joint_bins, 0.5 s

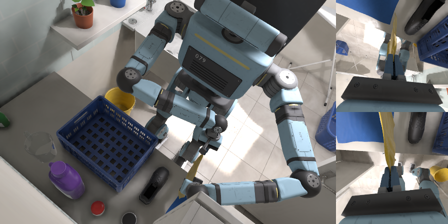R joints 84 -6 -97 101 66 -82 -82, 404 189 1152, 27 14 -95, 22 -97 -8, 2. L joints 84 39 -93 90 -74 95 -117, 585 228 1158, -39 -8 -92, 21 -98 0, 2. Torso joints 484. Camera 935 116 2107, -52 -15 -84, -56 80 20

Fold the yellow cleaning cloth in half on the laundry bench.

113 107 114 99 119 142 128 1 115 143 122 130 115 117 111 0 131
